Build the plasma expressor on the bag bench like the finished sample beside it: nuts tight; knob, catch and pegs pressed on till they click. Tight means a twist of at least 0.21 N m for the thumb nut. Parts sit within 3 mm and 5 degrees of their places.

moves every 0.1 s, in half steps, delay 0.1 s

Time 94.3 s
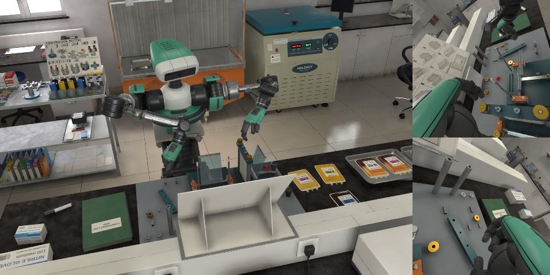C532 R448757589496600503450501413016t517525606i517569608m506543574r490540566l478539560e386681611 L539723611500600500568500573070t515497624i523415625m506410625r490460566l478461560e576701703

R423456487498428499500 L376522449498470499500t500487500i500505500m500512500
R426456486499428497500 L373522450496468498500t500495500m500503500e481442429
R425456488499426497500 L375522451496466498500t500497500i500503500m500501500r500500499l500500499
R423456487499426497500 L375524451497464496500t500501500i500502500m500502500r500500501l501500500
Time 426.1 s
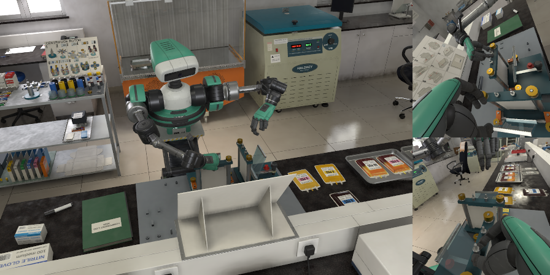C532 R491744587485573567598501521002t517535624i516558627m506545564r490543557l478541552e421714609 L552720616500600500574500568034t515478624i524428625m506429625r490460566l479461559e576705705

R497502501497500489500r500500499
R495502502498500487500m500501499
R496504503498500490500
R497506501499500493500
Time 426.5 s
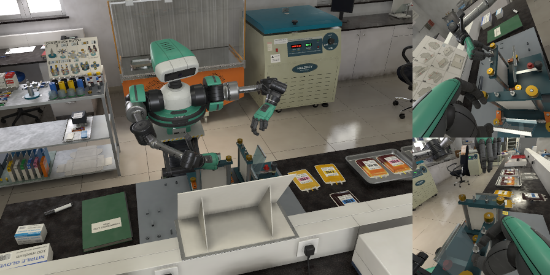C532 R491744587489575565598496521001t517535624i517557626m506545563r490543556l478542551e417715608 L552720616500600500574500568034t515478624i524428625m506429625r490460566l479461559e576705705

hold
hold
hold
L481496484489492494500
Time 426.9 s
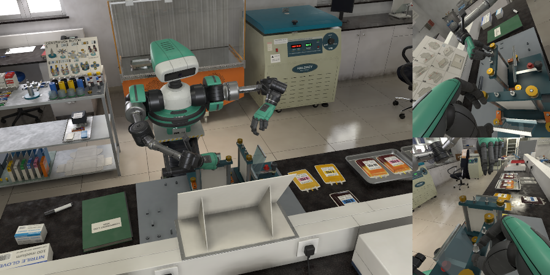C532 R491744587491576565597493521002t516535624i517557626m506546563r490543556l478542551e415716607 L552720616500600500574500568034t515478624i524428625m506429625r490460566l479461559e576705705

L460494468480484487500
R499504502 L443494454467476476500
L434494450461470471500
L431494451455466465500
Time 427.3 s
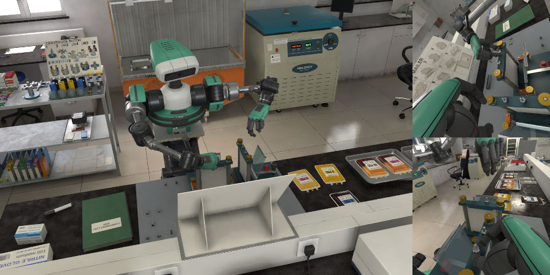C532 R491744587491576565597493521002t517535624i517557626m506546563r490543556l478542551e415716607 L546720610509599489567502574034t515478624i524429625m506429625r490460566l479461559e576705706

L429494454453464460500
L431498460453462455500
L433500465452462453500e495472427
R500504500 L434502470455462452500e486462396
